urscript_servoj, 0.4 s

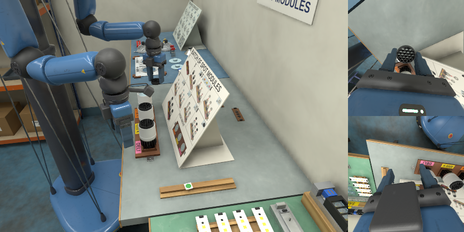R joints 5 1 103 0 -105 127, 440 -250 157, 0 0 -100, -74 67 0, 71. L joints 1 -17 112 0 -95 -99, 330 220 110, 0 1 -100, 99 -14 0, 48. Torso joints 835. Base. Camera 798 -732 605, -31 77 -56, 93 35 -4
servoj([0.0958, 0.0234, 1.7990, 0.0008, -1.8269, 2.2104]) # right
rq_move(64) # right
servoj([0.0131, -0.2956, 1.9571, -0.0062, -1.6592, -1.7226]) # left
rq_move(124) # left
set_torso([0.835])
set_base([0.000, 0.000, 0.0000])

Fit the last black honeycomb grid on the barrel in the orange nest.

servoj([-0.3287, -0.2435, 2.0325, 0.0025, -1.7861, -1.3467]) # left
rq_move(152) # left
set_base([0.000, 0.000, -0.0001])
